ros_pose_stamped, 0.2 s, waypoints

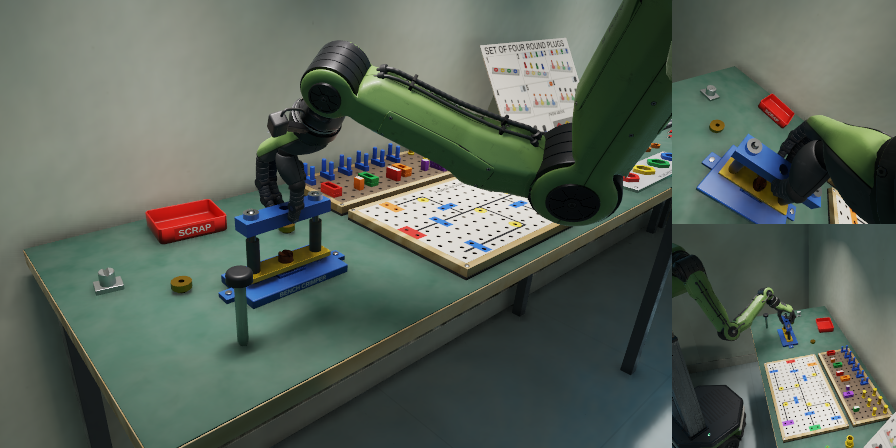R 491 -332 874, -3 -5 -100, 84 -54 0, 27, tips 15 25 124, 23 67 125, 6 67 125, -10 41 58. Base. Camera 208 303 1174, 28 -86 -42, -95 -32 2
pose: {position: {x: 0.4914, y: -0.3322, z: 0.8735}, orientation: {x: 0.876, y: 0.481, z: -0.023, w: 0.015}}
gripper: {position: 0.0268}
thumb: {thumb_x: 0.0148, thumb_y: 0.0254, thumb_z: 0.1240}
index: {index_x: 0.0235, index_y: 0.0670, index_z: 0.1253}
middle: {middle_x: 0.0064, middle_y: 0.0674, middle_z: 0.1253}
ring: {ring_x: -0.0100, ring_y: 0.0411, ring_z: 0.0576}
base: {forward: 0.0000, left: 0.0000, turn_left: 0.000}

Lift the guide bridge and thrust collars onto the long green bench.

pose: {position: {x: 0.4912, y: -0.3319, z: 0.8807}, orientation: {x: 0.876, y: 0.481, z: -0.027, w: 0.017}}
gripper: {position: 0.0123}
thumb: {thumb_x: 0.0167, thumb_y: 0.0437, thumb_z: 0.1190}
index: {index_x: 0.0224, index_y: 0.0582, index_z: 0.1231}
middle: {middle_x: 0.0059, middle_y: 0.0578, middle_z: 0.1220}
ring: {ring_x: -0.0100, ring_y: 0.0416, ring_z: 0.0566}
